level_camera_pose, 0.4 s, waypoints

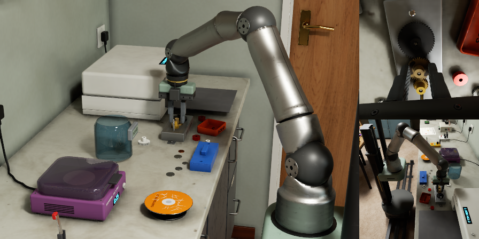R -3 700 1802, 0 100 0, 98 0 -21, 26. Camera 752, 0 36 93, 100 -1 0
R499675700500600500598500479026

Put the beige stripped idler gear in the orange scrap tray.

R499675700500600500598500479000
